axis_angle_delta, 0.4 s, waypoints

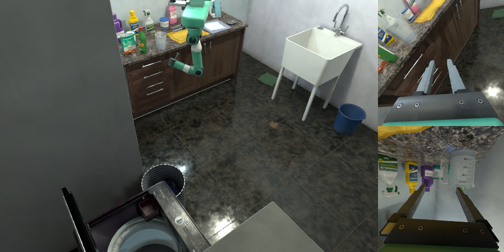R 327 -529 144, 91 33 -26, -34 94 3, 80. L 202 5 78, 11 -86 -49, -92 9 -37, 32. Base. Camera -319 2175 1406, 12 -70 -70, -98 -18 0

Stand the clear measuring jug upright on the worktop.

right position: 1.4 0.5 -0.5; rotation: -0.22 -0.81 0.54 0.3; gripper: 7.2
left position: 0.0 0.0 0.0; rotation: -0.03 -0.99 -0.15 0.1
base: 0.0 0.0 0.0
